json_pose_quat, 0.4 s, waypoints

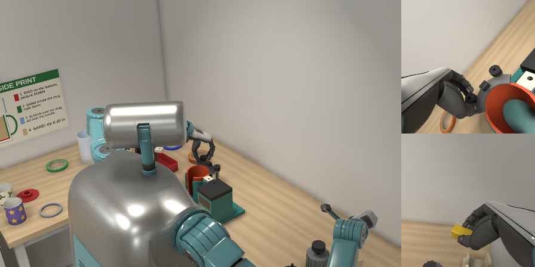R 538 -301 242, 29 59 -75, 95 -25 17, 19, tips 16 28 124, 21 62 125, 4 62 125. L 525 404 162, -1 0 -100, -99 17 1, 29, tips 16 -24 124, 24 -68 125, 6 -69 125. Base. Camera -453 -963 1172, 51 72 -47, 80 -60 -5
{"right": {"position": [0.538, -0.301, 0.242], "rotation": [0.144, -0.725, -0.593, -0.319], "gripper": 0.019, "thumb": [0.016, 0.028, 0.124], "index": [0.021, 0.062, 0.125], "middle": [0.004, 0.062, 0.125]}, "left": {"position": [0.525, 0.404, 0.162], "rotation": [0.002, 0.644, -0.765, -0.005], "gripper": 0.029, "thumb": [0.016, -0.024, 0.124], "index": [0.024, -0.068, 0.125], "middle": [0.006, -0.069, 0.125]}, "base": [0.000, 0.000, 0.000]}

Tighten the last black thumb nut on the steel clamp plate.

{"right": {"position": [0.537, -0.301, 0.242], "gripper": 0.004, "thumb": [0.017, 0.045, 0.120], "index": [0.020, 0.054, 0.123], "middle": [0.005, 0.056, 0.123]}, "left": {"position": [0.526, 0.404, 0.163], "rotation": [0.003, 0.885, -0.465, -0.002], "gripper": 0.030, "thumb": [0.015, -0.025, 0.124], "index": [0.024, -0.069, 0.125]}}
